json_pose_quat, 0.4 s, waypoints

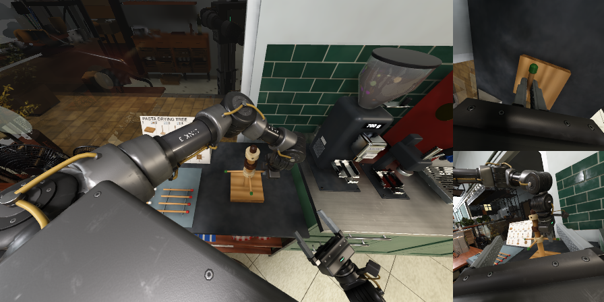R 373 -130 1092, 48 84 24, 87 -50 0, 110. L 587 66 971, 26 23 -94, -84 -43 -34, 9. Base. Camera 119 37 1610, 58 31 -75, 47 -88 0
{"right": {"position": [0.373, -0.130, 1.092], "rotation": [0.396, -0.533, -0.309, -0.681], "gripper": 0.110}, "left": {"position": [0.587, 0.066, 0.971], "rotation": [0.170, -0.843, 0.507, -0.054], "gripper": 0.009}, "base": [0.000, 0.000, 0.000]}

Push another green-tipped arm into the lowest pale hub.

{"right": {"position": [0.373, -0.131, 1.092]}, "left": {"rotation": [0.168, -0.842, 0.510, -0.055], "gripper": 0.028}, "base": [0.000, 0.000, -0.001]}
